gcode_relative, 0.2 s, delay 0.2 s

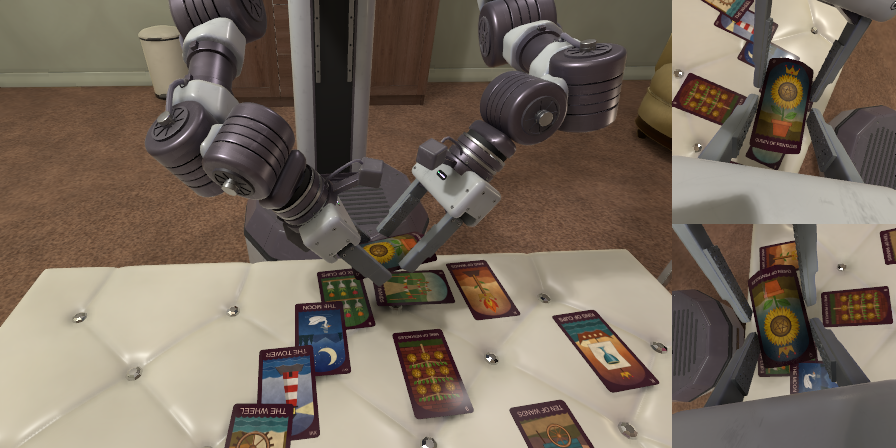R 567 -24 85, -11 61 -79, 99 17 0, 65. L 561 9 96, 11 -60 -79, -98 -18 0, 65. Camera 941 -122 440, -78 10 -61, 13 99 1

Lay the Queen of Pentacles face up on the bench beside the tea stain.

T2 G91 G1 X0.0 Y0.0 Z0.0 A0.0 B0.0 C0.0 S83.7
